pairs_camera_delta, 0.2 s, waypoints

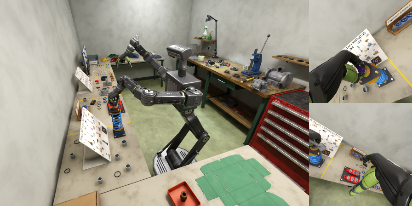R -268 -320 1324, 0 86 52, -99 8 -13, 96, tips 15 -13 123, 24 106 124, 6 106 125, -10 41 66, -22 39 60. L -322 5 1201, 1 86 51, 94 -17 28, 11, tips 12 -33 124, 23 -58 125, 3 -60 126, -10 -43 56, -22 -42 51. Base. Camera 929, 0 -86 -51

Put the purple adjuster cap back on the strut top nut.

R: position x=+1 y=+0 z=+0 rotation rx=+0.1 ry=+0.0 rz=+0.1 thumb thumb_x=+0 thumb_y=+0 thumb_z=+0 index index_x=+0 index_y=+0 index_z=+0 middle middle_x=+0 middle_y=+0 middle_z=+0 ring ring_x=+0 ring_y=+0 ring_z=+0 little little_x=+0 little_y=+0 little_z=+0 | L: position x=-1 y=-4 z=-3 rotation rx=+0.0 ry=-0.3 rz=+0.1 grip=-11 thumb thumb_x=+7 thumb_y=-38 thumb_z=-19 index index_x=-3 index_y=+20 index_z=-8 middle middle_x=+2 middle_y=+21 middle_z=-11 ring ring_x=+0 ring_y=+0 ring_z=+0 little little_x=+0 little_y=+0 little_z=+0 | base forward=+0 left=+0 turn_left=+0.0
